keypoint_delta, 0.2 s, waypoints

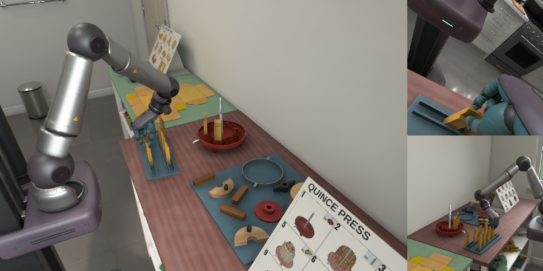R -252 624 958, 0 100 0, -97 0 -26, 0, tips 16 37 123, 17 56 124, 6 43 71, -10 40 63, -21 39 57. Base. Camera 736, -3 53 85, 100 5 0

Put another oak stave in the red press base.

R499492499t501511496i501490496m500500498r500500497l501501498 B500500500
